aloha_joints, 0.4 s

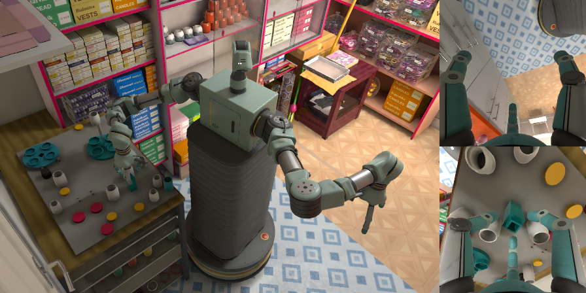R joints 60 47 -56 117 129 -138 121, 434 -243 103, 0 0 -100, 99 -11 0, 58, tips 0 -37 147, 32 18 146, -32 19 147. L joints 102 41 71 115 36 119 71, 50 608 244, 0 0 -100, 0 -100 0, 142, tips 0 82 147, 71 -41 147, -71 -41 147. Torso joints 355. Base. Camera 949 682 1270, -55 -45 -70, -66 76 3
[1.777, 0.714, 1.232, 2.004, 0.635, 2.083, 1.247, 1.00, 0.000, 0.082, 0.147, 0.071, -0.041, 0.147, -0.071, -0.041, 0.147, 1.047, 0.820, -0.981, 2.048, 2.250, -2.411, 2.108, 0.41, 0.000, -0.037, 0.147, 0.032, 0.018, 0.146, -0.032, 0.019, 0.147, 0.355, 0.000, 0.000, 0.000]

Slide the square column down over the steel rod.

[1.777, 0.715, 1.232, 2.004, 0.635, 2.083, 1.247, 1.00, 0.000, 0.082, 0.147, 0.071, -0.041, 0.147, -0.071, -0.041, 0.147, 1.005, 0.813, -0.969, 2.044, 2.203, -2.398, 2.082, 0.41, 0.000, -0.036, 0.147, 0.033, 0.018, 0.146, -0.031, 0.019, 0.147, 0.355, 0.000, 0.000, 0.000]
